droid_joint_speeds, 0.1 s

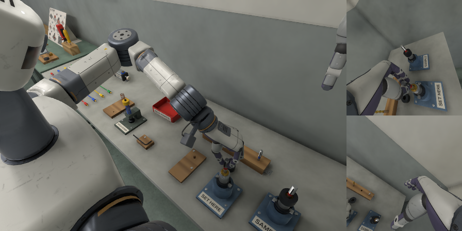R joints 131 58 -85 102 -86 98 -136, 489 -284 485, 0 0 -100, 100 0 0, 96, tips 15 -12 123, 21 106 124, 4 106 125, -13 107 122, -28 104 102. L joints 99 11 -99 114 65 -53 55, 400 -149 176, 0 -4 -100, -50 87 -3, 5, tips 15 -36 124, 23 -56 126, 6 -56 125, -11 -43 56, -22 -42 51. Torso joints 719. Camera 78 -309 674, 49 57 -66, 70 -71 -8

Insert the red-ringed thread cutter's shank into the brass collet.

[0.00, 0.00, 0.00, 0.00, 0.00, 0.00, 0.00, 0.00, 0.000, 0.000, 0.000, 0.000, 0.000, 0.000, 0.000, 0.000, 0.000, 0.000, 0.000, 0.000, 0.000, 0.000, 0.000, 0.00, 0.00, 0.00, 0.00, 0.00, 0.00, 0.00, 1.00, -0.010, 0.050, 0.010, 0.010, -0.040, 0.010, 0.000, -0.023, 0.003, 0.000, 0.000, 0.000, 0.000, 0.000, 0.000, 0.000]
